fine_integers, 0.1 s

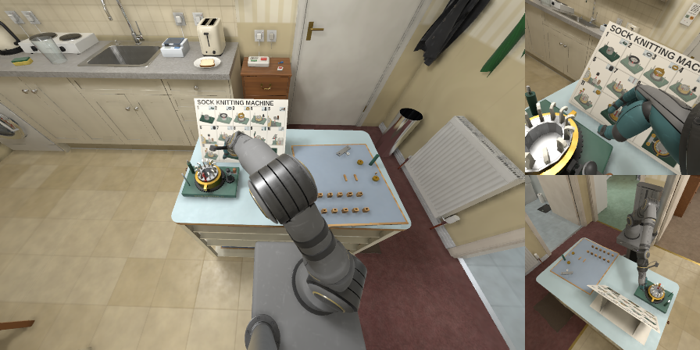R 518 332 150, 1 41 -91, 100 7 4, 16, tips 13 20 104, 13 60 106, 5 36 62. Base. Camera 13 161 698, 58 1 -81, 2 -100 0
51766,33231,14976,-19207,-20704,-4591,1557,1255,1981,10424,1296,5968,10565,538,3628,6230,0,0,0

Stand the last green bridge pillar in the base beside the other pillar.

52576,24802,14456,-20364,-20005,-4445,1562,1257,1935,10423,1292,5956,10561,536,3637,6211,-3,3,1
